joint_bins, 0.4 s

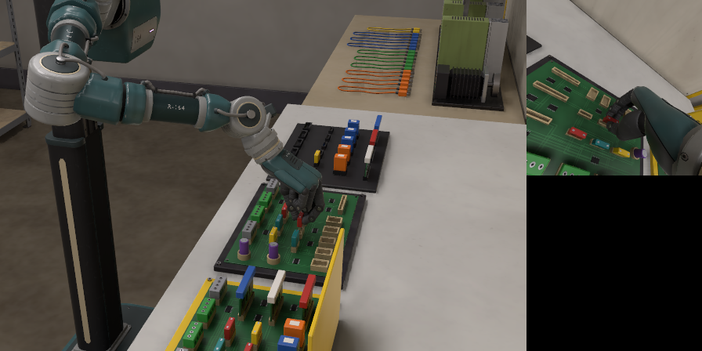R joints 63 71 -80 103 50 -46 50, 561 -317 60, 2 3 -100, 100 -4 2, 3, tips 15 37 124, 24 55 126, 6 56 125, -10 43 56, -22 42 51. Torso joints 770. Base. Camera 792 -1431 697, -24 87 -44, 96 26 0

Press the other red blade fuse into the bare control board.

125 127 127 126 125 131 129 0 128 128 128 128 128 128 128 128 128 128 128 128 128 128 128 128 128 128 128
